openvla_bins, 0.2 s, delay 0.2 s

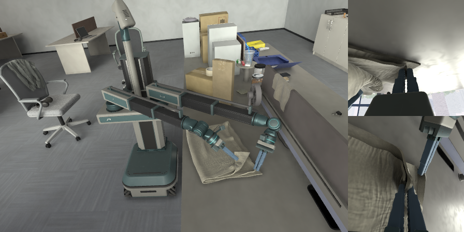R 322 220 1097, 76 65 0, 11 -12 -99, 5. L 417 263 1054, -39 92 -3, 74 29 -61, 3. Camera 848, -10 -84 -53

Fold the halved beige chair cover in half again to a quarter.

128 128 127 128 128 128 0 128 128 128 128 128 128 11
